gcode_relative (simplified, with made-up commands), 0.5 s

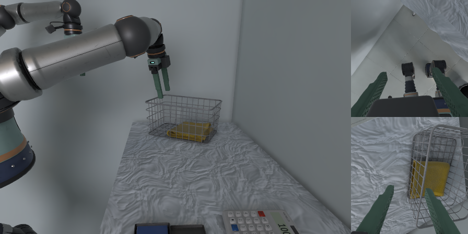R 593 -189 212, 31 2 -95, 91 30 30, 55. L 405 105 272, 0 0 -100, 0 -100 0, 80. Camera -75 -805 361, 74 62 -26, 65 -76 3

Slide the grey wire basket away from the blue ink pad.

T1 G91 G1 X-72.4 Y-21.2 Z23.3 A0.3 B0.2 C0.0 S61.6
